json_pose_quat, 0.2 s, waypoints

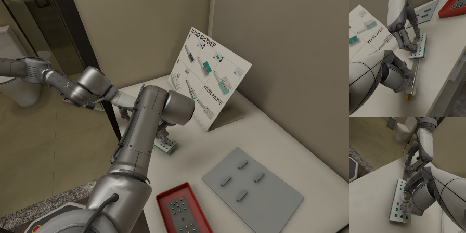R 667 -84 47, 1 -2 -100, -10 99 -2, 39, tips 14 23 134, 25 79 135, 7 78 135, -11 44 71. L 621 49 32, 1 0 -100, -83 55 -1, 0, tips 18 -46 132, 25 -55 134, 7 -55 133, -11 -47 60. Base. Camera 521 -482 565, 34 62 -71, 85 -52 -5
{"right": {"position": [0.667, -0.084, 0.047], "rotation": [0.004, -0.051, 0.999, -0.009], "gripper": 0.039, "thumb": [0.014, 0.023, 0.134], "index": [0.025, 0.079, 0.135], "middle": [0.007, 0.078, 0.135], "ring": [-0.011, 0.044, 0.071]}, "left": {"position": [0.621, 0.049, 0.032], "rotation": [0.003, -0.472, 0.881, -0.004], "gripper": 0.000, "thumb": [0.018, -0.046, 0.132], "index": [0.025, -0.055, 0.134], "middle": [0.007, -0.055, 0.133], "ring": [-0.011, -0.047, 0.060]}, "base": [0.000, 0.000, 0.000]}

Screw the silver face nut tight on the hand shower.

{"right": {"position": [0.668, -0.082, 0.048], "rotation": [-0.002, -0.271, 0.963, -0.002], "gripper": 0.037, "thumb": [0.014, 0.025, 0.134], "index": [0.025, 0.078, 0.135], "middle": [0.007, 0.076, 0.135]}, "left": {"position": [0.620, 0.049, 0.025], "rotation": [0.001, -0.472, 0.881, -0.002], "thumb": [0.018, -0.054, 0.130], "index": [0.025, -0.053, 0.133], "middle": [0.007, -0.053, 0.132]}}
